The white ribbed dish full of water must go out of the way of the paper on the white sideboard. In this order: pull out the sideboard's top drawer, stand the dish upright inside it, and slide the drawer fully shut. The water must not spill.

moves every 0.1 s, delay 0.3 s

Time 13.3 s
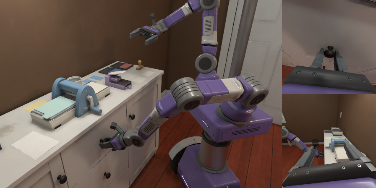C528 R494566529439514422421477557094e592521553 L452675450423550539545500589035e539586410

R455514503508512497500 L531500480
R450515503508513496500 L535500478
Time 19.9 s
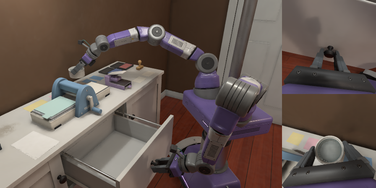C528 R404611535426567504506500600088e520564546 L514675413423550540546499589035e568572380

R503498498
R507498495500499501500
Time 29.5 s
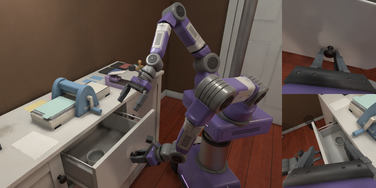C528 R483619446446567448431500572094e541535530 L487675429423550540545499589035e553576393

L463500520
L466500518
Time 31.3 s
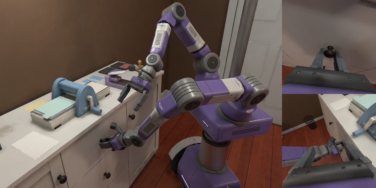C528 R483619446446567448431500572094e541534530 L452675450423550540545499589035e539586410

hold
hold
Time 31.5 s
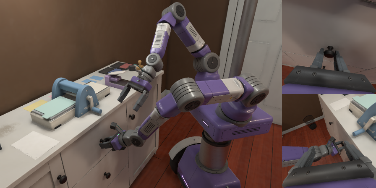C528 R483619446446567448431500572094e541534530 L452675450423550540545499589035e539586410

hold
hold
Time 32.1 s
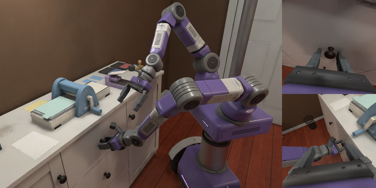C528 R483619446446567448431500572094e541534530 L451675450422550538544500590050e539586411

L526498484
L533498481500500500511
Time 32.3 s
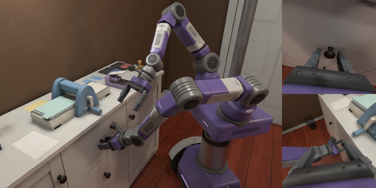C528 R483619446446567448431500572094e541534530 L452675450422550538544500590054e539585411

L534498480
L529498484500501500504
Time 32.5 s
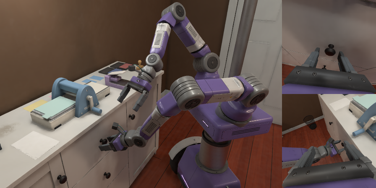C528 R483619446446567448431500572094e541534530 L456675447422550538544500590065e541583408

L520500488
L511500494
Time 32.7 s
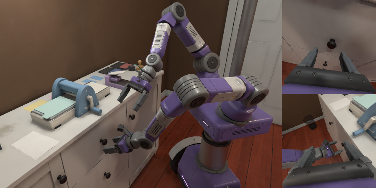C528 R483619446446567448431500572094e541534530 L464674443422550538544500590076e544579404

hold
hold
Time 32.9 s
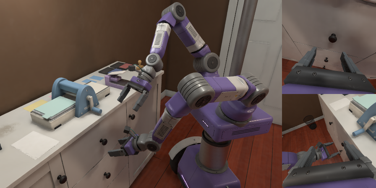C528 R483619446446567448431500572094e541534530 L470674439422550538544501590080e546578401

hold
hold
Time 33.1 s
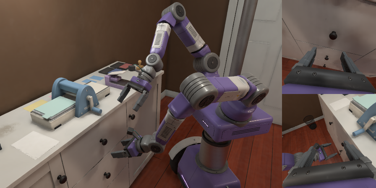C528 R483619446446567448431500572094e541534530 L471674438422550538544500590080e546578401

L500500500
hold
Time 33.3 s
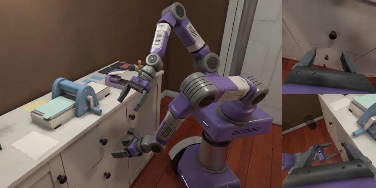C528 R483619446446567448431500572094e541534530 L471674438422550538544500590080e546578401

hold
hold
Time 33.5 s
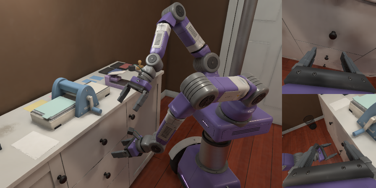C528 R483619446446567448431500572094e541534530 L471674438422550538544500590080e546578401

hold
hold
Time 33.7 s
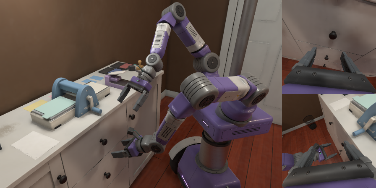C528 R483619446446567448431500572094e541534530 L471674438422550538544500590080e546578401

hold
hold
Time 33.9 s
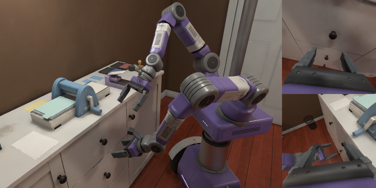C528 R483619446446567448431500572094e541534530 L471674438422550538544500590080e546578401

hold
hold
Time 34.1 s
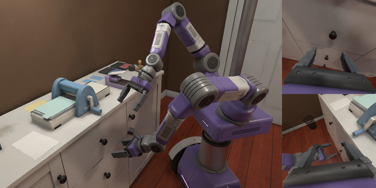C528 R483619446446567448431500572094e541534530 L471674438422550538544500590080e546578401

hold
hold
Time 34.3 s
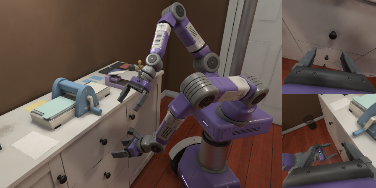C528 R483619446446567448431500572094e541534530 L471674438422550538544500590080e546578401

hold
hold
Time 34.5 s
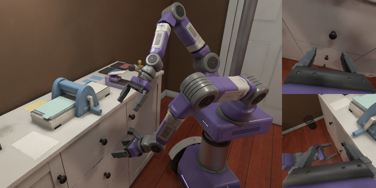C528 R483619446446567448431500572094e541534530 L471674438422550538544500590080e546578401

done
